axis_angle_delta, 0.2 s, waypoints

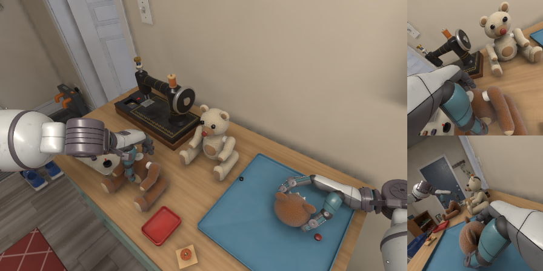R 792 -48 48, -76 42 -49, 41 90 15, 85, tips 21 6 154, 31 112 155, 6 111 154. L 614 407 91, 1 2 -100, -92 -38 -2, 94, tips 21 -1 153, 30 -116 155, 6 -116 154. Base. Camera 385 -106 678, 53 50 -69, 65 -76 -6

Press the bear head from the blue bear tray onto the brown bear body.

right position: 0.0 0.0 0.6; gripper: 7.0; thumb: 0.3 4.9 -0.9; index: -0.1 -3.2 -0.3; middle: 0.1 -1.8 -0.3
left position: 0.0 0.0 0.8; gripper: 9.9; thumb: 0.0 0.4 0.0; index: 0.0 -0.4 0.0; middle: 0.0 -0.4 0.0
